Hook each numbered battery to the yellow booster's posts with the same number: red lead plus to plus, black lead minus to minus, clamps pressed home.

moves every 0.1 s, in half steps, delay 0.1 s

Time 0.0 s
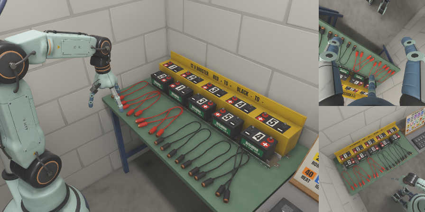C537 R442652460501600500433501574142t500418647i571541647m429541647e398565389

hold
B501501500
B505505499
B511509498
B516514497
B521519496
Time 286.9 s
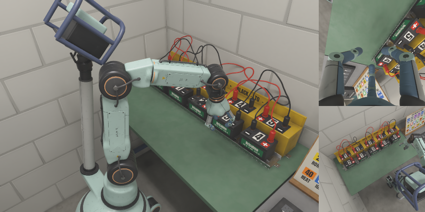C537 R556675443516598513578479559052t500466647i530517646m470517647e461602419

hold
hold
hold
hold
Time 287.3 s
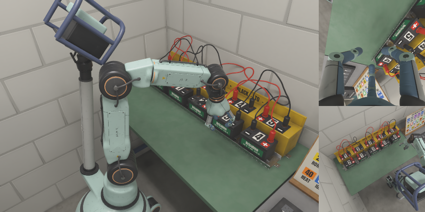C537 R556675443516598513578479559052t500466647i530517646m470517647e461602419

hold
hold
hold
hold
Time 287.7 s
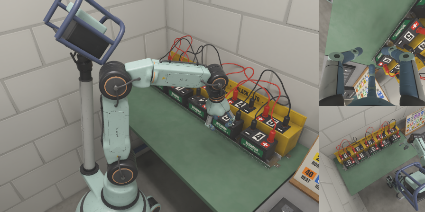C537 R556675443516598513578479559052t500466647i530517646m470517647e461602419

done
